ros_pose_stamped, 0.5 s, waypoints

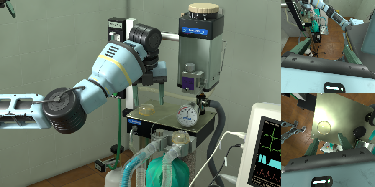R 525 -518 51, 14 8 -99, 77 -63 6, 64. L 305 56 243, -8 -89 -44, -98 15 -12, 110. Camera -334 -1530 576, 59 72 -35, 78 -63 1
right_pose: {position: {x: 0.5248, y: -0.5181, z: 0.0513}, orientation: {x: -0.900, y: -0.428, z: -0.082, w: 0.003}}
right_gripper: {position: 0.0644}
left_pose: {position: {x: 0.3047, y: 0.0561, z: 0.2434}, orientation: {x: 0.527, y: -0.666, z: 0.382, w: 0.365}}
left_gripper: {position: 0.1100}

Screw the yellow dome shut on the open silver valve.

right_pose: {position: {x: 0.5392, y: -0.4896, z: 0.0486}, orientation: {x: -0.840, y: -0.542, z: -0.005, w: 0.002}}
left_pose: {position: {x: 0.3045, y: 0.0562, z: 0.2438}, orientation: {x: 0.527, y: -0.666, z: 0.382, w: 0.365}}
